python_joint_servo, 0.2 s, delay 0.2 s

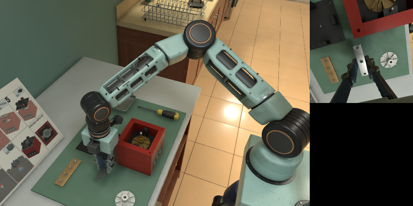R joints 26 64 66 95 -63 67 -32, 540 146 90, 0 0 -100, -100 0 0, 24. Torso joints 431. Base. Camera 223 575 855, 24 -70 -67, -93 -36 5
arm.servo_j([0.449, 1.110, 1.159, 1.653, -1.103, 1.169, -0.563])
arm.gripper.move(0.024)
torso.move(0.431)
base.move(0.000, 0.000, 0.000)

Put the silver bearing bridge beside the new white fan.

arm.servo_j([0.424, 1.168, 1.089, 1.663, -1.167, 1.088, -0.531])
arm.gripper.move(0.000)
torso.move(0.430)
